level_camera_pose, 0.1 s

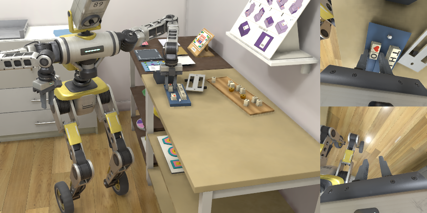R -473 689 1419, -11 99 7, -49 0 -87, 30. L 63 758 1781, 0 100 0, 99 0 12, 30. Base. Camera 792, 0 44 90, 100 -1 0
R382672605489599507451500413030 L516689695500600500599500512030 B500500500

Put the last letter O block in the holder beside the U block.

L518685696500600499599500512030
